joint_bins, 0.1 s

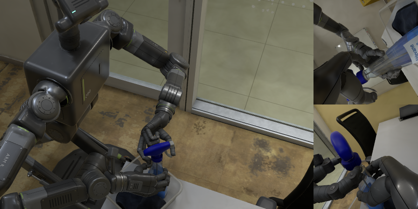R joints 56 87 -70 135 -135 13 -81, 404 -179 902, 9 84 -53, 99 -10 0, 41, tips 15 21 124, 21 74 125, 5 80 125, -12 81 121, -27 74 109. L joints 55 19 -60 115 74 -34 -101, 413 -167 965, 65 -75 -14, 76 65 0, 64, tips 15 -7 124, 24 -86 125, 6 -86 126, -10 -40 66, -21 -39 59. Torso joints 213. Camera 646 -774 1939, -25 62 -75, 93 37 0

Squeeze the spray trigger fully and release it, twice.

128 128 128 128 128 128 128 70 128 128 128 128 128 128 128 128 128 128 128 128 128 128 128 128 128 128 128 128 128 128 152 128 130 128 128 129 128 128 129 128 128 128 128 128 128 128 128
